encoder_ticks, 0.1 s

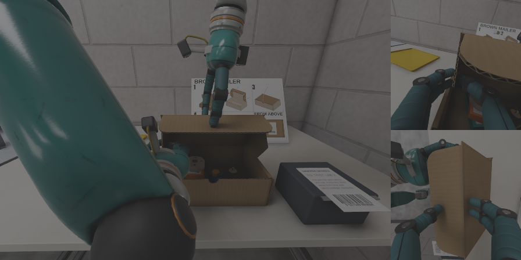R joints 94 40 -68 83 99 -90 63, 491 -43 199, -7 13 -99, 100 -1 -7, 50, tips 0 -34 146, 12 33 146, -12 33 147. L joints 103 18 -126 112 -164 107 65, 504 61 119, 98 12 -17, 14 -98 11, 2, tips 0 9 145, 12 -9 146, -12 -11 147. Torso joints 480. Base. Camera 201 -2 274, 94 -2 -35, -2 -100 0
3120,2503,1273,2988,3169,1026,2769,50,0,-34,146,12,33,146,-12,33,147,3216,2257,618,3324,187,3260,2790,2,0,9,145,12,-9,146,-12,-11,147,480,0,0,2048

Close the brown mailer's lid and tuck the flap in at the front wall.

3120,2504,1273,2989,3168,1027,2769,51,0,-35,146,12,34,146,-12,33,146,3216,2257,618,3323,187,3259,2789,15,0,17,145,12,-18,146,-12,-18,146,480,0,0,2048
